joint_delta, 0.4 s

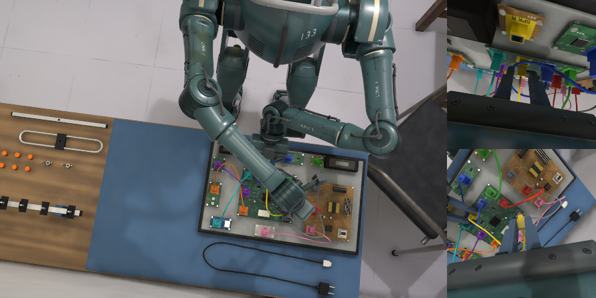R joints 109 -6 -112 53 -50 72 87, 532 106 202, -2 27 -96, 59 78 21, 13. L joints 91 13 -117 120 32 -86 120, 435 16 58, 73 -1 -68, 1 100 -1, 26. Torso joints 316. Base. Camera 666 -87 1420, -21 -2 -98, -14 99 1

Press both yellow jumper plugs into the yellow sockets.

R501500500500500501500487 L557508576615605429519500 T499 B500500500
